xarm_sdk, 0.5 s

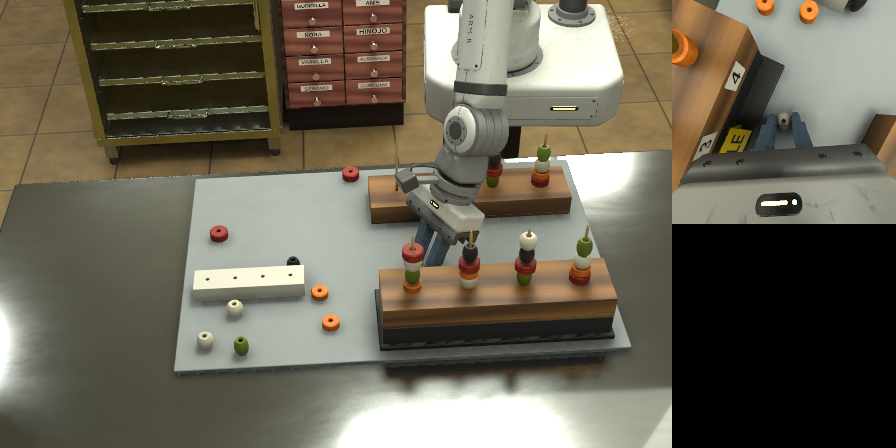R 584 -137 925, 22 -31 -93, -81 -58 0, 22. Camera 1651 -162 1930, -75 -7 -65, -6 100 -4
arm.set_servo_cartesian([583.9, -137.0, 925.1, 179.9, -22.0, -54.4])
arm.set_gripper_position(167)

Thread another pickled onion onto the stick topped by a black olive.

arm.set_servo_cartesian([572.9, -126.1, 949.3, 179.9, -22.0, -57.0])
arm.set_gripper_position(144)
